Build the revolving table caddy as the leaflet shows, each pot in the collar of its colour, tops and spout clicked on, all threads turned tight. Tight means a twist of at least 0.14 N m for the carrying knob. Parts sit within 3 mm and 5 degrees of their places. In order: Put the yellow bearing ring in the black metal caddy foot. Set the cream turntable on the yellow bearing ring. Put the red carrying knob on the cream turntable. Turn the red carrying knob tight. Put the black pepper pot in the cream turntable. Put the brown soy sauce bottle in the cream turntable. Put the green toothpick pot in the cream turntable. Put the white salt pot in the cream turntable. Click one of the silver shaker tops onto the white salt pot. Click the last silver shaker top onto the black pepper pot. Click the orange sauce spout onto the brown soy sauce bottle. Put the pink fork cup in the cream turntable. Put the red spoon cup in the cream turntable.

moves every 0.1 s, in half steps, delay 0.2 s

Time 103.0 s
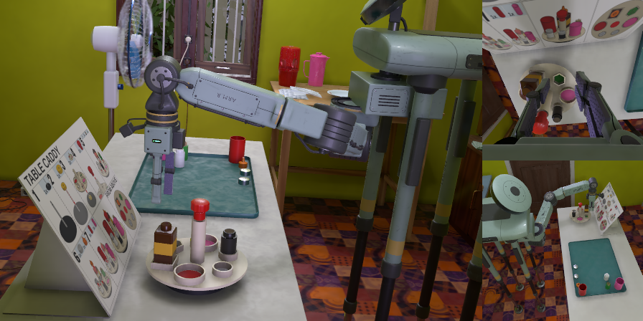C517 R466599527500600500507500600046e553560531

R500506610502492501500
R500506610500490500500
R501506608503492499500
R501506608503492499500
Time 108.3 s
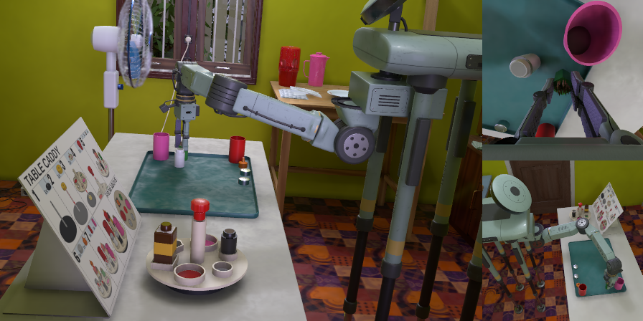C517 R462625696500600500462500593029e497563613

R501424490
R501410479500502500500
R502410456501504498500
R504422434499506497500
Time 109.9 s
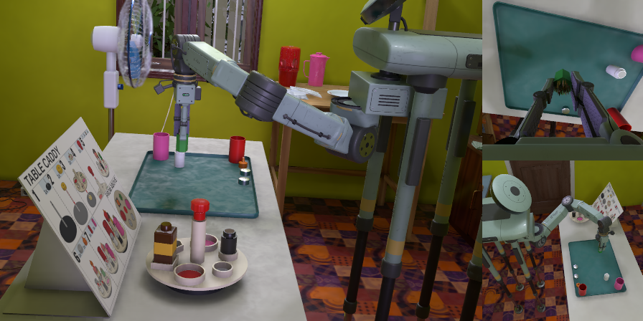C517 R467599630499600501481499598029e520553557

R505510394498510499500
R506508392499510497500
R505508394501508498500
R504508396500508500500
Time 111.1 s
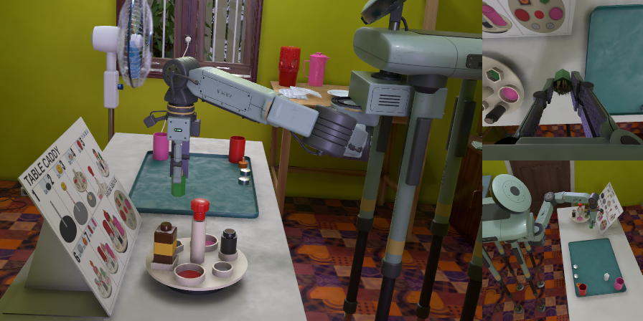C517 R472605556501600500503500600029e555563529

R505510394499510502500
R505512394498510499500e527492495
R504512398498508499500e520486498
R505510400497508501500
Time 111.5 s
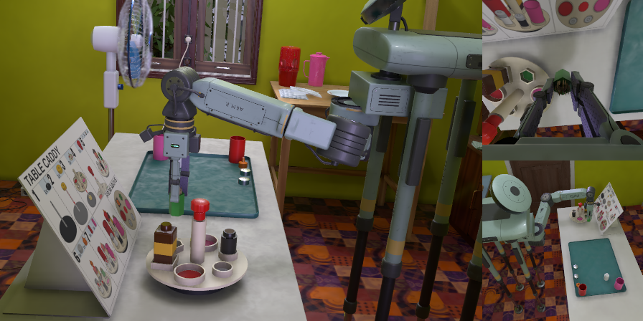C517 R473607536500600501510499600029e561565527

R503514423499506502500
R502514452500504500500
R499508478498502499500
R500502494
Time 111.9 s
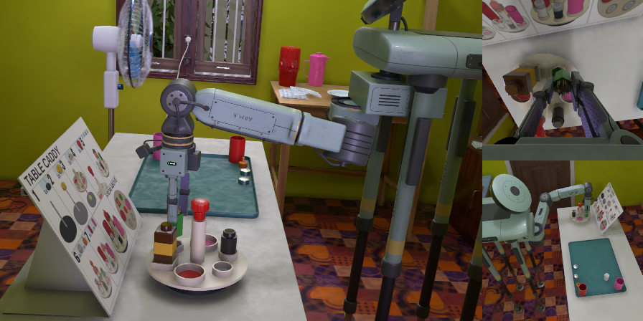C517 R475610518500600501515499599029e563566526

R500500500
hold
hold
R498508499
R498518499
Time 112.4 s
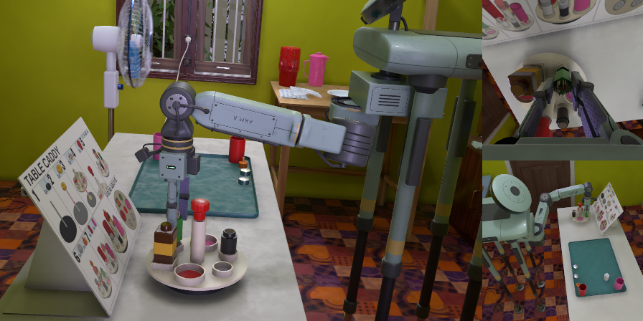C517 R475610518500600500515500599029e563566526

R498524499
R500522500
R500520500
R500518500
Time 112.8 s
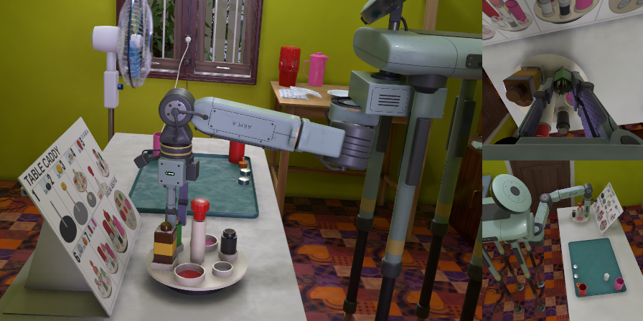C517 R474615518500600500515500599029e563568525

R500510500
hold
hold
R500504500500500500511
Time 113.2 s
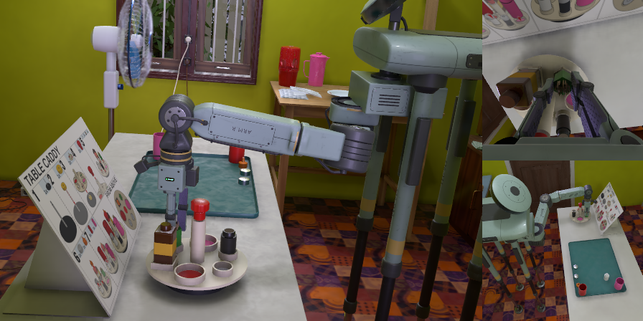C517 R474617518500600500515500599029e563569525

hold
hold
hold
hold
hold
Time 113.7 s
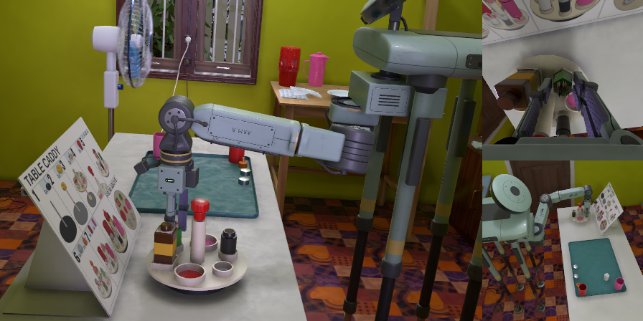C517 R474617518500600500515500599040e563569525

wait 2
R500476500
R500452506
R498448542
R494458578500498500510
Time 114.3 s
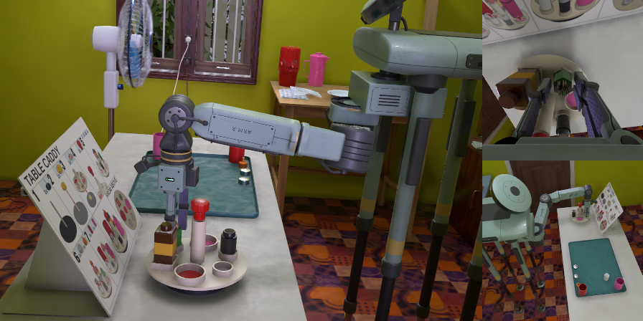C517 R474612518500600500515500599040e563567526

R493476599
R493490606
R492498607502498501500
R493502612
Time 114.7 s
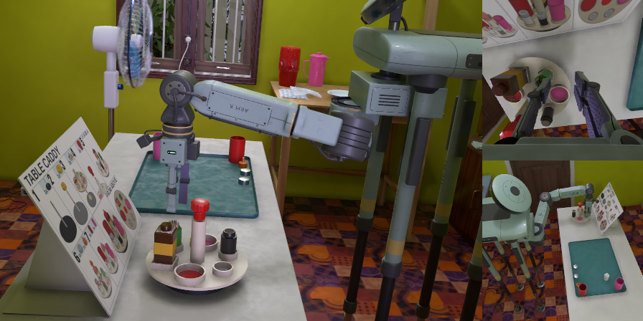C517 R473606535500600499514501599049e561562528

R493506612501498498500
R494506608501498498500
R493508612
R493508612502498501500
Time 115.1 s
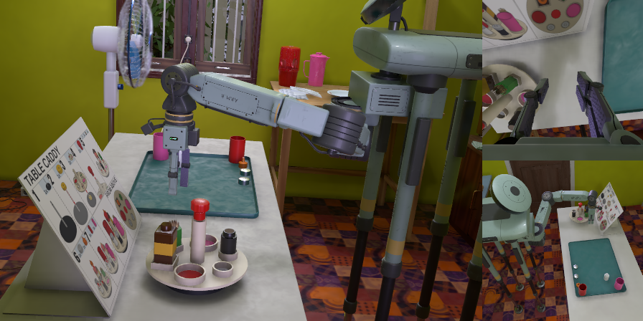C517 R471607559500600499512501599050e554559531

R492506607
R493506612502498501500
R493508612
R493508612502498501500
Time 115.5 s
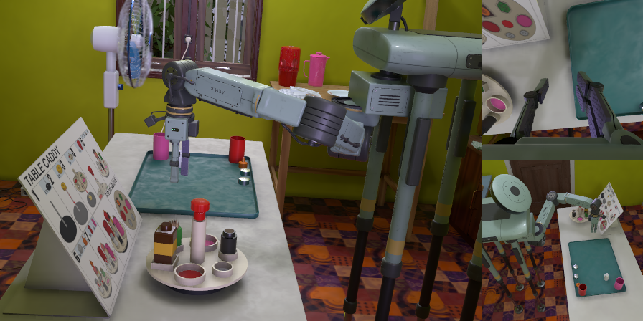C517 R469608587500600499511501599050e543557537

R493506612
R492506609500498500500
R492506609
R494506610502498501500e434518557
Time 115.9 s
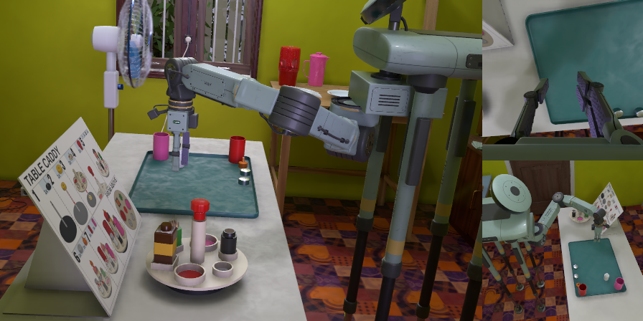C517 R467610608500600500509500600050e530554547

R494506610502496501500e433530559
R492508609e436522569
R493508612e443506578
R493506612500498500500
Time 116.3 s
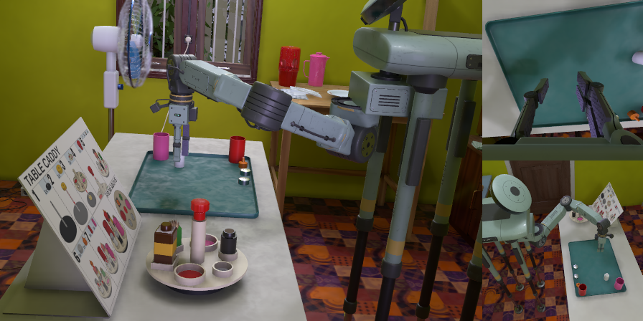C517 R465611632500600500507500600050e515558561

R494506608
R494508608502498501500
R492510609
R493512601501498503500
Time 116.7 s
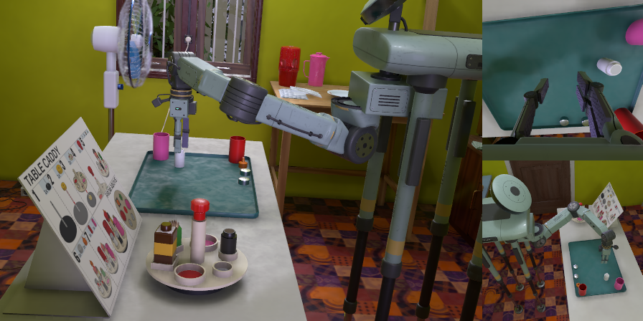C517 R463613660501600499506501600050e504558581

R495512581
R496512554
R497508527
hold
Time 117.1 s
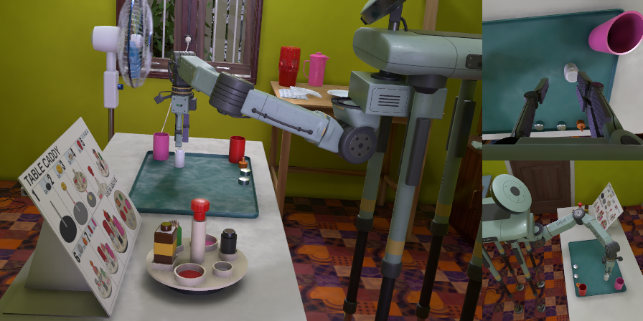C517 R461615677500600499505501600050e499559597

hold
hold
hold
R500516500
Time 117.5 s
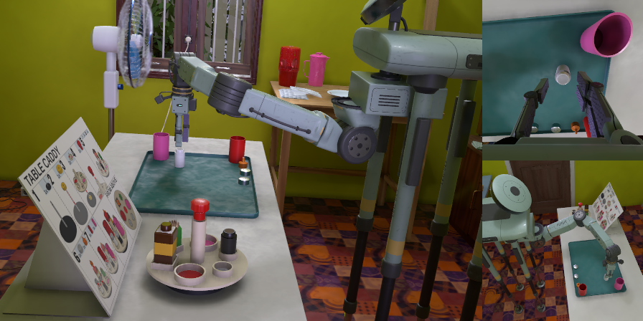C517 R461616679500600500505500600050e499559597

R499532502
R497540501
R500538500
R500526500
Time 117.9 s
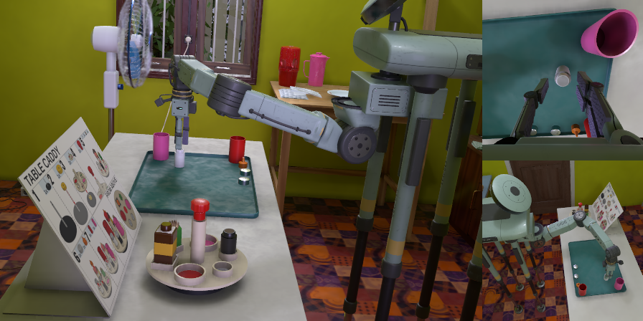C517 R461620679500600500505500600050e498562597

R500514500
hold
hold
R500500500500500500460
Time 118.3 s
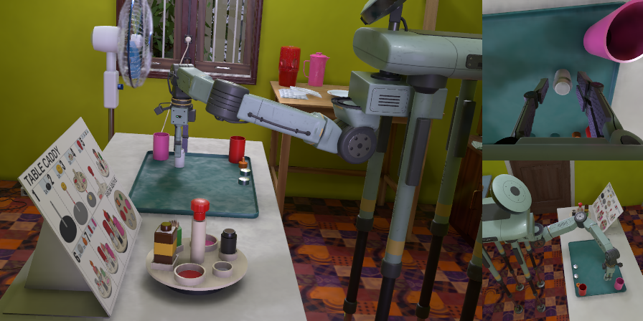C517 R461625679500600500505500600050e498564596

R500500500500500500460
R500500500500500500460
R500500500500500500460
R500500500500500500462
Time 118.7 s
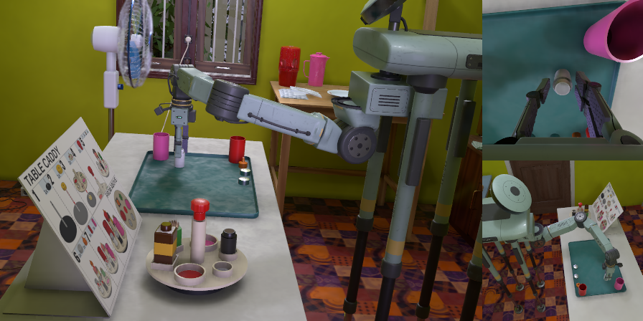C517 R461625679500600500505500600038e498564596

hold
hold
hold
hold
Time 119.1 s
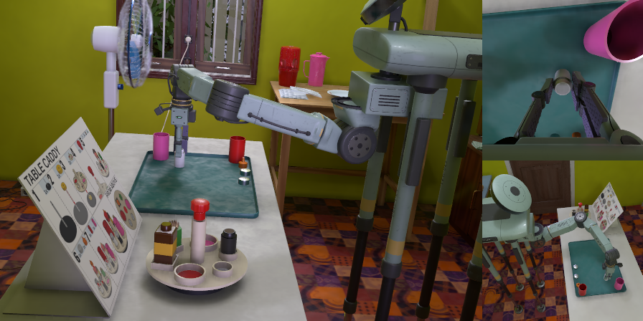C517 R461625679500600500505500600033e498564596

hold
R500476500
R502452494500498500500
R510440465500490500500
R521440433500480500500
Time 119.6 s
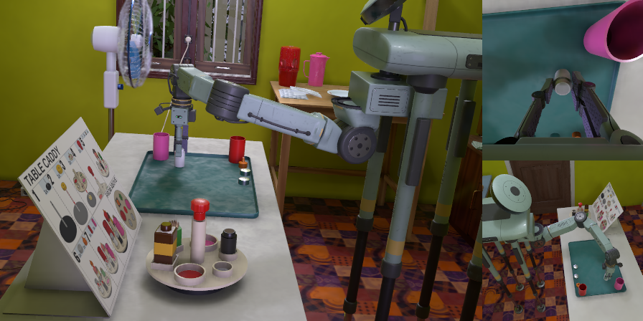C517 R461622679500600500505500600032e499561596

R529456411501474498500
R535476400501472498500e537486405
R534488395499470497500e534514402
R533490397499470497500e536520407
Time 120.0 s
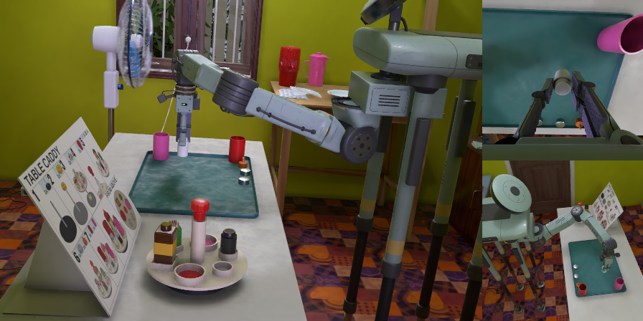C517 R466611664499600501489499599032e506555579

R534490395499470497500
R535490393499470497500
R534488395499470497500
R535490393498470499500
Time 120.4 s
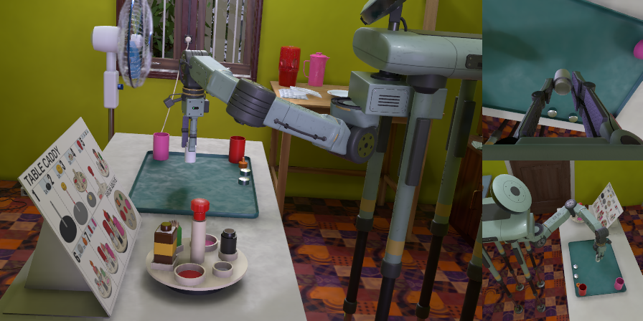C517 R474609641499600501467499594032e517557559

R535490398498472499500
R534490395499470497500
R534490395501470498500
R533490397501470498500e588510442
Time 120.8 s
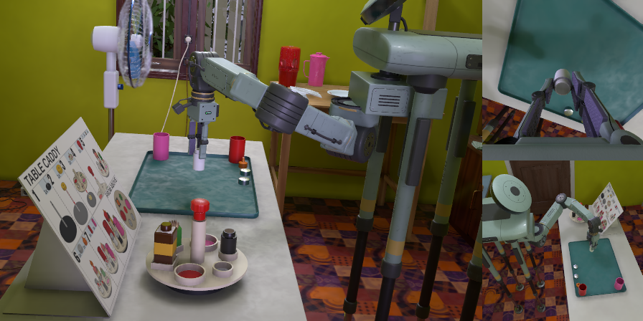C517 R482607618499600500447500585032e536555542

R534490395498470499500e590510448
R535490393498470499500
R535490393499470497500
R534490395501470498500e596498474
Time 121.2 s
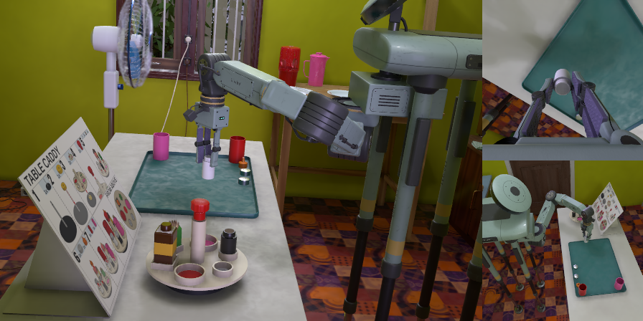C517 R491604593499600500427499568032e556557531

R533490397500470500500e595494482
R534488395498470499500
R533490397498472499500
R532490397498472499500
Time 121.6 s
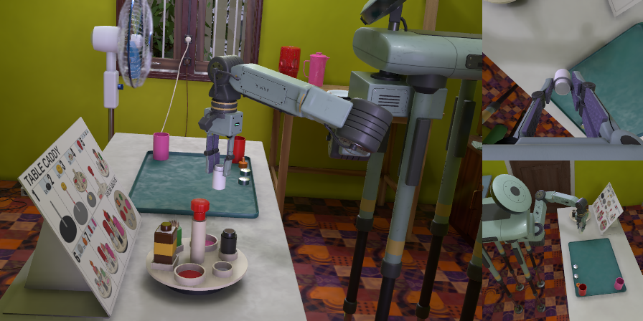C517 R498602573499600501415499552032e577557526

R533490397498470499500
R533490399500470500500
R532490395500470500500
R530490396499470497500
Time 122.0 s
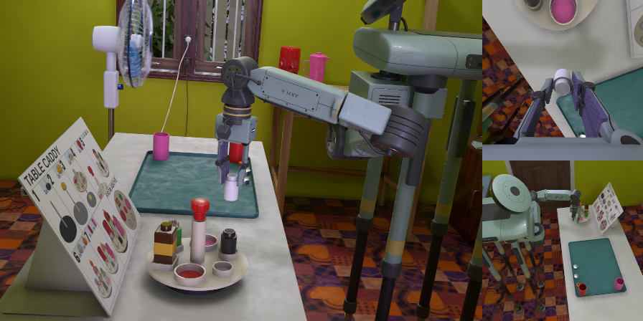C517 R507600547499600501404499529032e593559526

R526488395499470497500
R518488394498468499500
R503488393497466501500
R487488396497466501500e476500496
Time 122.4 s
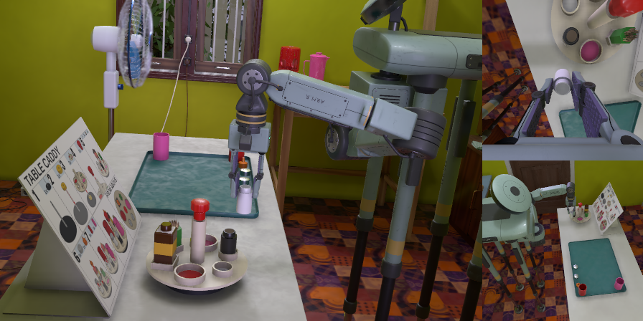C517 R513597527500600501400500509032e600559527

R464492403498468499500
R446500411498470499500
R448534437496478499500
R457568458496484501500
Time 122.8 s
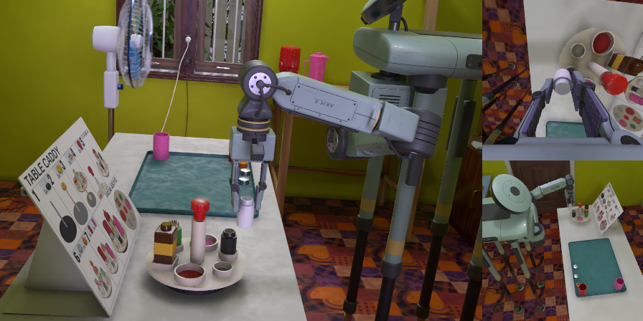C517 R509595504500600502401501484032e591559526

R476570479497492501500
R489552494
R495528502499500502500
hold
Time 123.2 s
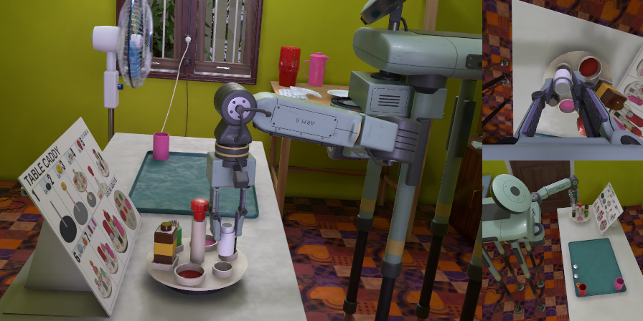C517 R502608496501600500404501474032e586564524

hold
hold
hold
R500508500
R499518502
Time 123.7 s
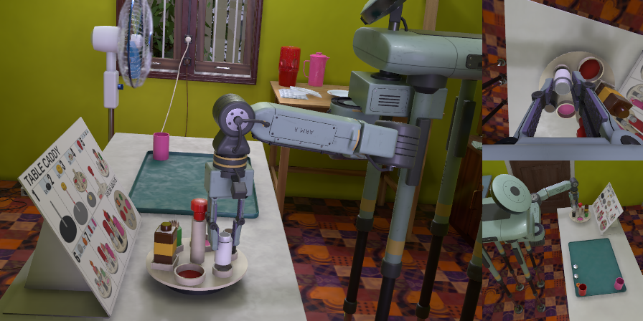C517 R502610496500600500404500474032e586565524

R499522502
R500522500
R500520500
R500518500
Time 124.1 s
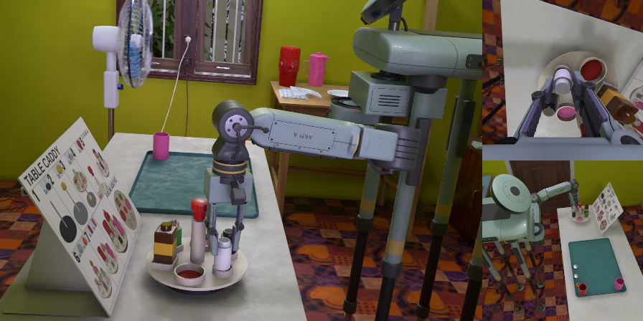C517 R502614496500600500404500474032e587567523

R500510500
R500504500
hold
hold
R500504500500500500512
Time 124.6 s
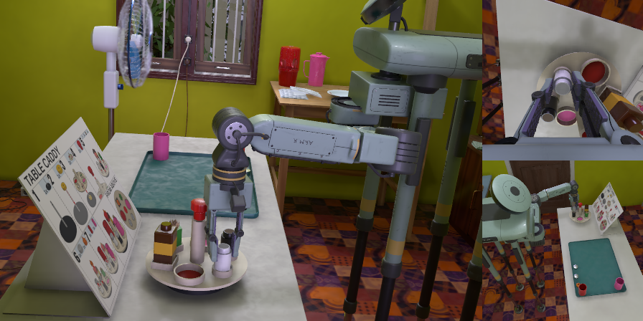C517 R502617496500600500404500474032e587568523

hold
hold
hold
hold
hold
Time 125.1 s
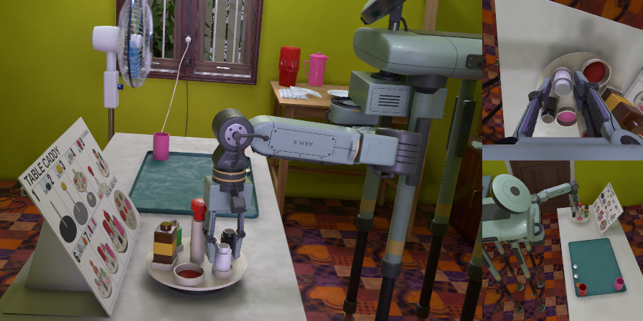C517 R502617496500600500404500474045e587568523

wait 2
R500476500
R502448501
R507420505500502500500
R518410508500506500500
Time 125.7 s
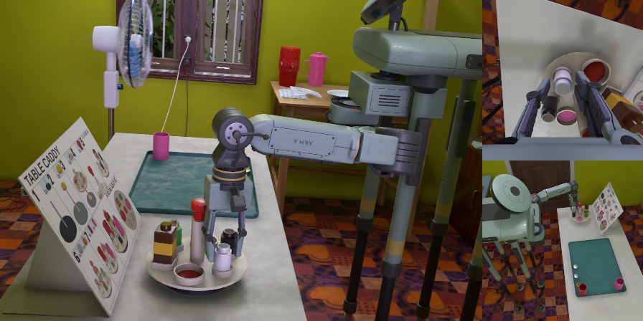C517 R502613496500600500404500474045e587566524

R544434526500514500500
R567470546500524500500
R565498569500532500500
R550516589501534498500e562516504
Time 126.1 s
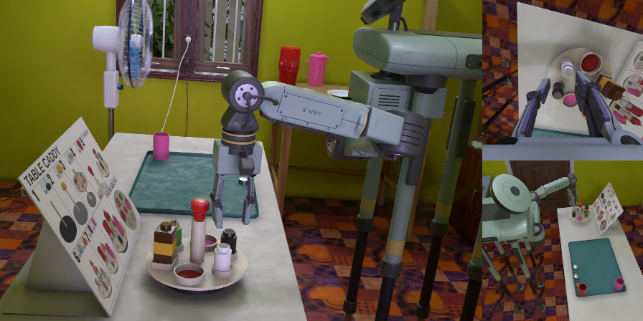C517 R508598501499600500402499481045e595559526

R530522602501532498500
R518522606503532499500
R510520607503532499500
R503520609503530499500
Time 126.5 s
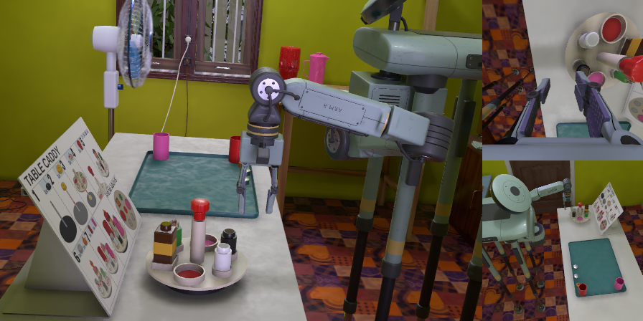C517 R518601524499600499400500509045e606561528

R500520610503530499500
R498520609503530499500
R497520611503530499500
R497520611502530501500e461506491
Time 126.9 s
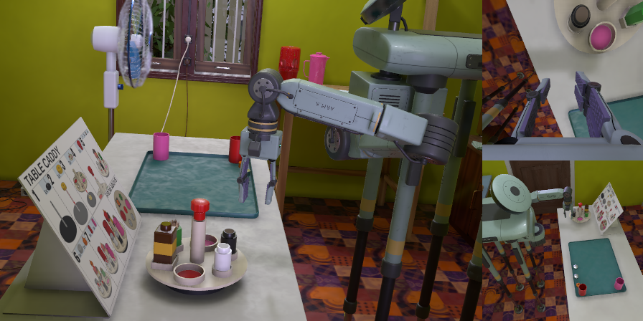C517 R518604544500600499404500529045e604562527

R499520612502532501500
R499520608503530499500
R497518611503530499500
R497518611502530501500
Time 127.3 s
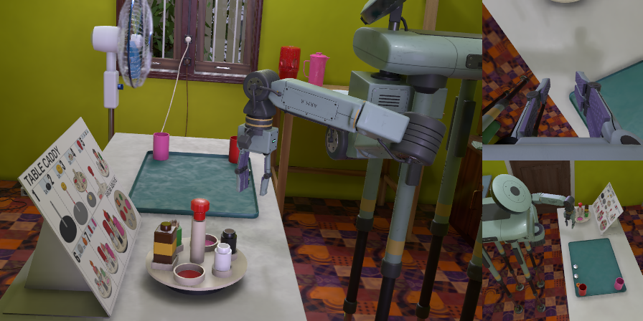C517 R517609568500600499414500550045e594561526

R500518610502530501500
R498520609502530501500
R498520609503530499500e396486519
R498518609503530499500e380506524
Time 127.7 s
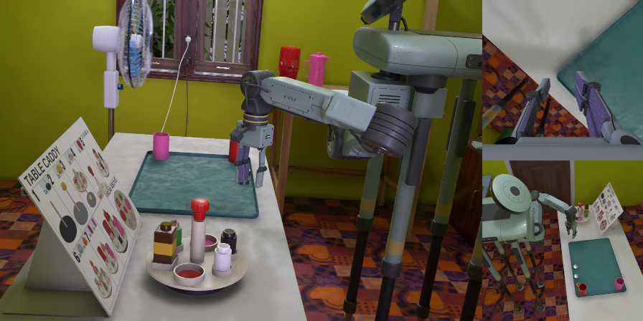C517 R516613595500600499429501571045e575556527

R499518612502530501500e366520534
R498518609502530501500e374508547
R498518609502530501500e381496563
R497520611502530501500e375516573
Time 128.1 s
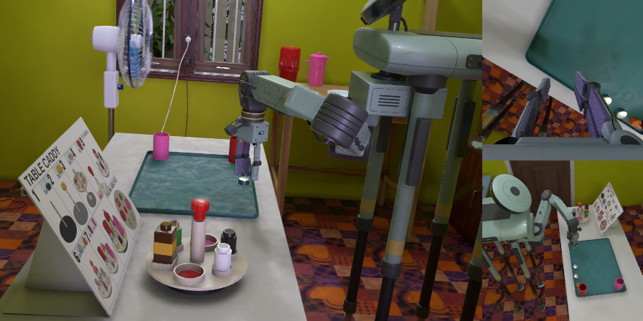C517 R516617616500600499445501583045e547557535

R499520608502530501500e383524580
R499522601503528499500e403512585
R500522580502520501500e432504569
R499518552502514501500e459504545
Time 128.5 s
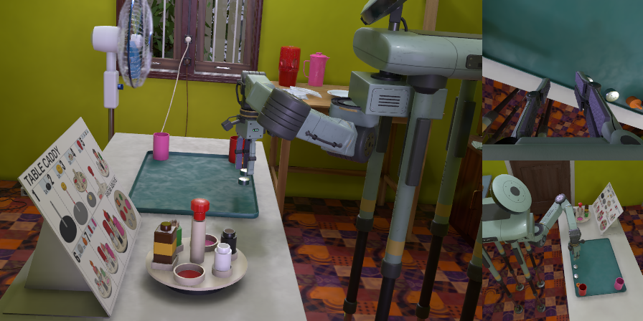C517 R515621640500600499465501594045e521558553

R500510523
R499504508502502501500
hold
hold
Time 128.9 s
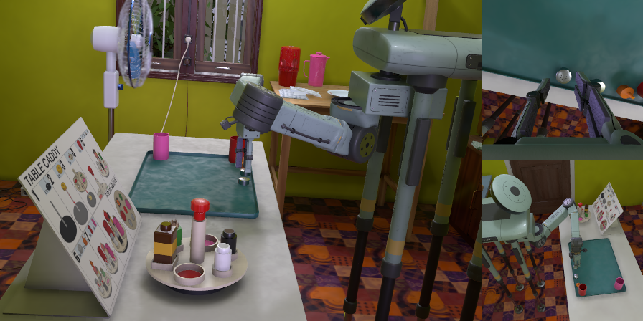C517 R515624649500600499473501596045e516559559

hold
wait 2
R500518500500500500506
R498536499
R500544500
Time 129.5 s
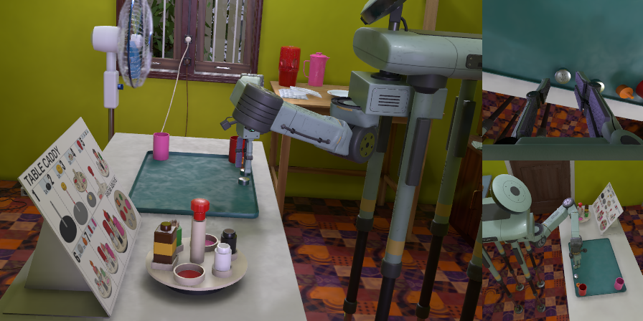C517 R514625649500600500473500596045e516559559

R500542500
R500528500
R500514500
R500506500
